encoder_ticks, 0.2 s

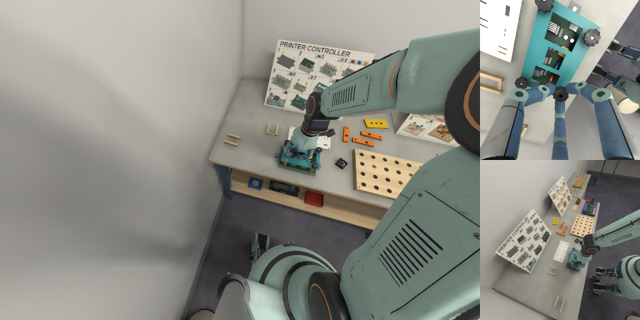R joints -14 18 117 -3 38 -158, 401 100 107, 0 0 -100, -100 10 0, 20, tips 0 -17 146, 17 10 146, -16 9 146. Torso joints 288. Base. Camera 32 228 669, 44 13 -89, 28 -96 0
1890,2254,3384,2011,2475,252,20,0,-17,146,17,10,146,-16,9,146,288,0,0,2048

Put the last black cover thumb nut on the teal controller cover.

1861,2264,3403,2013,2451,221,6,0,-9,143,7,5,142,-6,3,141,288,0,0,2048
